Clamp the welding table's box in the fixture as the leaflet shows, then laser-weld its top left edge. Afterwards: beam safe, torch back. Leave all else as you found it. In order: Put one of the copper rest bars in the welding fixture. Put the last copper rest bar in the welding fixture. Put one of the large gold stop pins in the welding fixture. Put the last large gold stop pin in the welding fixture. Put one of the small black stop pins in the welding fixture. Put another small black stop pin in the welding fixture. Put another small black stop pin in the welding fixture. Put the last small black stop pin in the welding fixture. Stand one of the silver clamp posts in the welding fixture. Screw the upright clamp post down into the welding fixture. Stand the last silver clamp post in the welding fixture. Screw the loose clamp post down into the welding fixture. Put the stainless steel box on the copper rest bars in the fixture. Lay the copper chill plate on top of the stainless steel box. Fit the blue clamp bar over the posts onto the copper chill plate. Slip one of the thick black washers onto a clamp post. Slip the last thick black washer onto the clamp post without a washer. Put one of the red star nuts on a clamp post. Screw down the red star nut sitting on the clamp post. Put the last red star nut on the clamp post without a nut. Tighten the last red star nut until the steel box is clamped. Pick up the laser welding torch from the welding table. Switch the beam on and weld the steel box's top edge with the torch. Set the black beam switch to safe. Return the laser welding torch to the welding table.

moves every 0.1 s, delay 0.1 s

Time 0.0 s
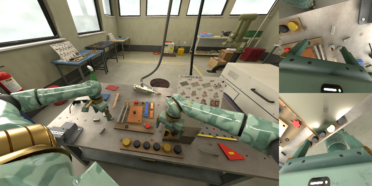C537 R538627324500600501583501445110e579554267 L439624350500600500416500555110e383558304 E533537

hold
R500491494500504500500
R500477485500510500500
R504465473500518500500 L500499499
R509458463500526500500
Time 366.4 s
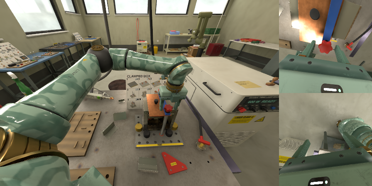C536 R625595203500600500415500448110e597517140 L535591334500600501597500526065e463530336 E533537

L499500499500444500500
L499499500500447500500
L499500500500458500500
L500499500500471500466
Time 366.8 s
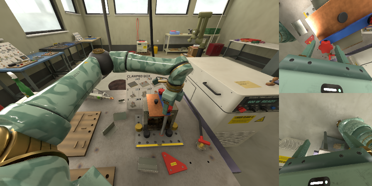C536 R625595203500600500415500448110e597517140 L535591334500600501554500584065e463532337 E533537

L500500499500483500500
L500500499500492500500
hold
hold
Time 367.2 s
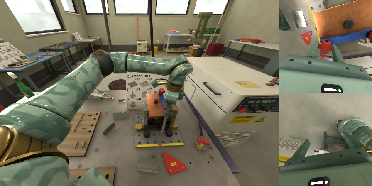C537 R625595203500600500415500448110e597517140 L535591334500600500539500592044e463533337 E533537

L500500500500523500500
L500500500500545500500
L500500500500555500500
L500500499500556500500
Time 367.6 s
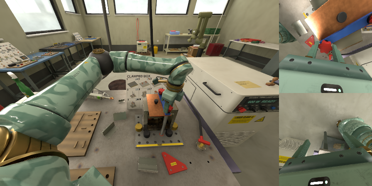C536 R625595203500600500415500448110e597517140 L535591334500600501579500561044e463531336 E533537

L500500499500556500500
L500500499500556500500
L499500499500556500500
L499500499500556501500
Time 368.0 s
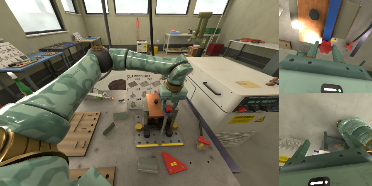C537 R625595203500600500415500448110e597517140 L535591334501600501599499484044e463529336 E533537

L499500499500556501500
L499500499500555501500
L499500499500546501500
L499500499500538501500
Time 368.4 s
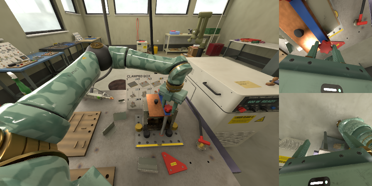C537 R625595203499600500415500448110e597517140 L535591334501600500561499421044e463527335 E533537

L499500499500534501500
L499500500500532501500
L500500500500526500500
L500500500500517500500
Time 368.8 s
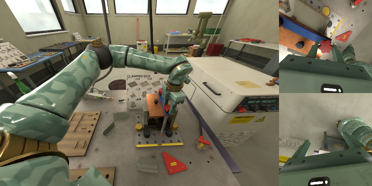C536 R625595203500600500415500448110e597517140 L535591334500600499523499403043e464525335 E533537

L499500500500513500500
L499500500500512499500
L500500500500512499500
L500500500500512500500
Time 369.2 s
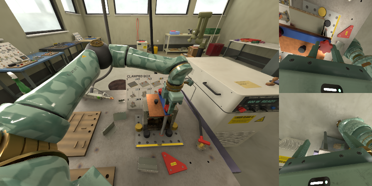C536 R625595203500600500415500448110e597517140 L535592334501600500507500400040e463525335 E533537

L500500500500511500500
L499500500500512500500
L499500500500499500500
hold
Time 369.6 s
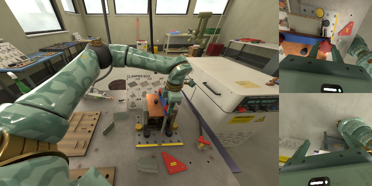C536 R625595203499600500415500448110e597517140 L535592334500600499499499400040e463525335 E533537

hold
hold
hold
L500500500500519500500
L500500500500535500500
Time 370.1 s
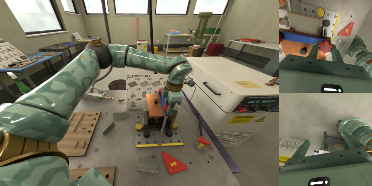C536 R625595203500600500415500448110e597517140 L535592334500600499493499400041e464525335 E533537

L500500500500530500500
L499499500500514500511
hold
L499498500500502500500
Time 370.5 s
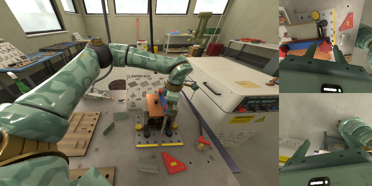C537 R625595203500600500415500448110e597517140 L535591334500600499469500405054e464524335 E533537

L500499500500494500500
L500497500500487500500
L500489499500490500500
L500478500500496500540
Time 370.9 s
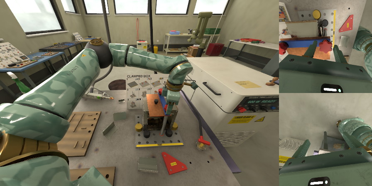C537 R625595203499600500415500448110e597517140 L535590334500600499480499402054e464523334 E533537

L500470500500499500540
L500469499500500500540
L499480499500500500516
L499492500
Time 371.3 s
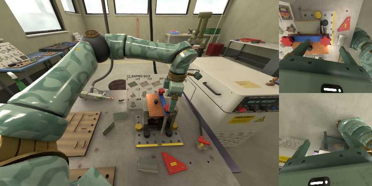C536 R625595203500600500415500448110e597517140 L535578334500600500481500402110e463518333 E533537

hold
hold
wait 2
B499501499
B495506497
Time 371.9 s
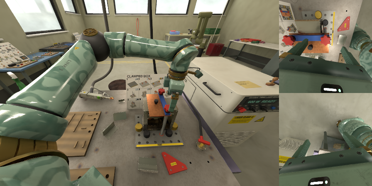C536 R625595203499600500415500448110e597517140 L535578334500600499481499402110e463518332 E533537

B489512493
B483519489
B478524486
B473530482
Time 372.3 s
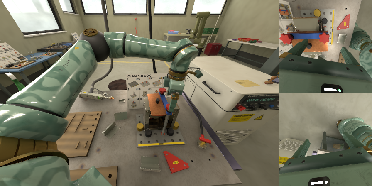C536 R625595203499600500415499448110e594517139 L535578334500600499481499402110e461517332 E533537

B469534480
B466538478
B465540476
B463542475
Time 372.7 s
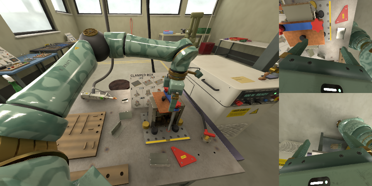C536 R625595203499600500415499448110e593517139 L535578334500600499481499402110e461518332 E533537

B462542476
B463542476
B465539477
B468536478
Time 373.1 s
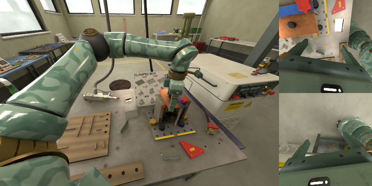C536 R625595203500600500415500448110e594517139 L535578334500600500481500402110e462518332 E533537

B472532481
B476528484
B481521488
B486515491
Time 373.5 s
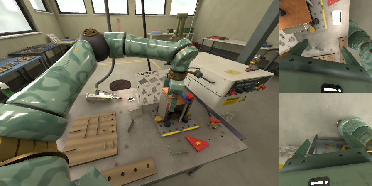C536 R625595203500600500415500448110e596517140 L535578334500600499481500402110e463518332 E533537

B492509495
hold
hold
hold
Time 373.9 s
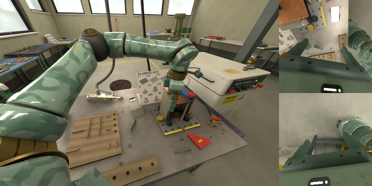C536 R625595203500600500415500448110e597517140 L535578334500600499481500402110e463518332 E533537

hold
hold
hold
hold
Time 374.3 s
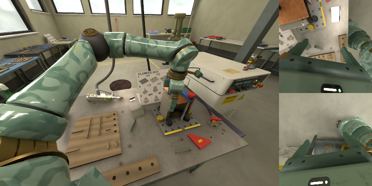C536 R625595203500600500415500448110e597517140 L535578334500600499481500402110e463518333 E533537

R500501500 L500501500
R500507500e499496506 L500507500e501508503
R500515500e498496511 L500516500e501518505
R500522501e498501512 L500524501e501524508
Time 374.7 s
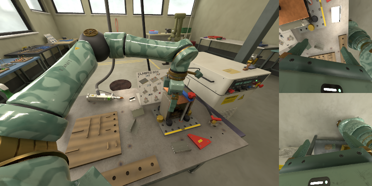C536 R625596203500600500415500448110e596514142 L535579333500600499481500402110e463520333 E533537

R500524501500500500500e499505512 L500526501499500500500e501525508
R499524500e499507511 L500524500e501524508
R499521499500500500500e498508509 L500521499e501522507
R500518499e497509508 L499519500e501521507
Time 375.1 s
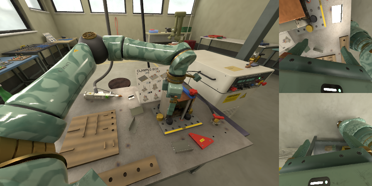C536 R622598200499600500415499448110e594508143 L533581330500600499481499402110e461521333 E533537

R500517500e497509508 L499517500e500521507
R499518500e497510508 L499518500e501521507
R499518500e496510508 L500517499e501520507
R500517499e494509509 L500517499e501520507
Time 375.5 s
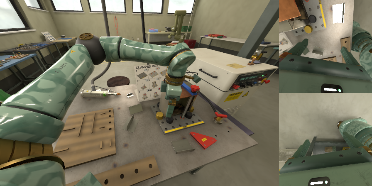C536 R620597196499600499415499448110e590504143 L531581327500600499481499402110e459521333 E533537

R500514499e491507509 L499513499501500500500e500519507
R499507499e492502507 Le499513505
Re496498503 L499499499
hold
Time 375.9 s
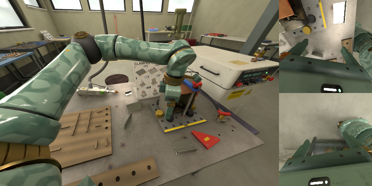C537 R618594193500600500415499448110e585497143 L528577324500600500481500402110e456519331 E533537

hold
L500502500
hold
L492504506497497497500
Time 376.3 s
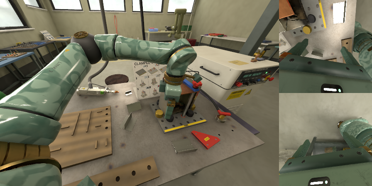C537 R618594193499600500415499448110e586498143 L528577324500600499481500402110e457519332 E533537

L483509514492493492500
L474514522487487485500
L469515526483482480500
L467514527482478478500
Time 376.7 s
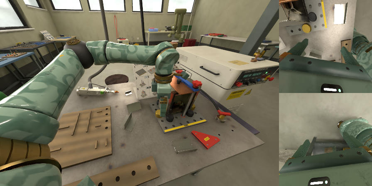C537 R618594193499600500415499448110e586498143 L521582330516598487493488401110e436531335 E533537

L465513527483476477500
L464512526485473477500
L462510528487471477500
L461506529488469478500
